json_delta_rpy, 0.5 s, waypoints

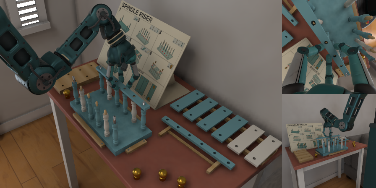R 469 51 139, -2 -3 -100, -64 77 -1, 30, tips 0 -23 153, 20 12 155, -20 12 151. Base. Camera 114 -722 763, 38 69 -62, 88 -48 1

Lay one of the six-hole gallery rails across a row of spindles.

{"arm": {"position": {"x": -0.8, "y": 0.5, "z": -7.9}, "grip": 0.10, "thumb": {"thumb_x": 0.0, "thumb_y": 1.7, "thumb_z": -0.5}, "index": {"index_x": -6.4, "index_y": -3.6, "index_z": -1.9}, "middle": {"middle_x": 2.1, "middle_y": -1.5, "middle_z": -0.8}}}
